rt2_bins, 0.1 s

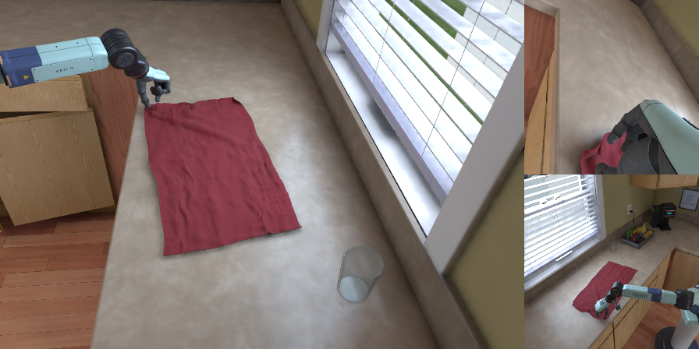R -165 737 957, 0 0 -100, -31 95 0, 15, tips 15 25 124, 15 68 125, 6 43 74, -10 40 66, -21 39 60. Camera 808 187 1614, -51 56 -65, 70 72 7

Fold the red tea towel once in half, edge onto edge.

0 128 128 123 128 128 128 215 128 128 128 128 128 128 128 128 128 128 128 128 128 128 128
